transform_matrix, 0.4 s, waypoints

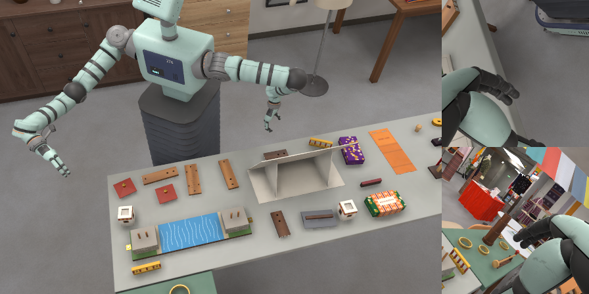R 631 -114 336, 6 51 -86, 40 77 49, 76, tips 13 -5 104, 18 84 106, 3 84 105. L -162 456 65, -29 40 -87, -84 32 43, 61, tips 13 -2 104, 18 -76 106, 4 -77 105. Base. Camera 1113 739 1445, -57 -26 -78, -42 91 0
right matrix: -0.912 0.405 0.061 0.631 0.377 0.773 0.510 -0.114 0.159 0.488 -0.858 0.336; gripper: 0.076; thumb: 0.013 -0.005 0.104; index: 0.018 0.084 0.106; middle: 0.003 0.084 0.105
left matrix: -0.455 -0.841 -0.293 -0.162 -0.858 0.325 0.399 0.456 -0.240 0.433 -0.869 0.065; gripper: 0.061; thumb: 0.013 -0.002 0.104; index: 0.018 -0.076 0.106; middle: 0.004 -0.077 0.105
base: 0.000 0.000 0.000

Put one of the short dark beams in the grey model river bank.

right matrix: -0.913 0.404 0.062 0.631 0.377 0.773 0.510 -0.114 0.159 0.489 -0.858 0.336; index: 0.018 0.083 0.105; middle: 0.003 0.085 0.105
left matrix: -0.005 -0.966 -0.258 -0.109 -0.935 -0.087 0.344 0.482 -0.354 0.243 -0.903 0.096; gripper: 0.062; middle: 0.004 -0.076 0.105
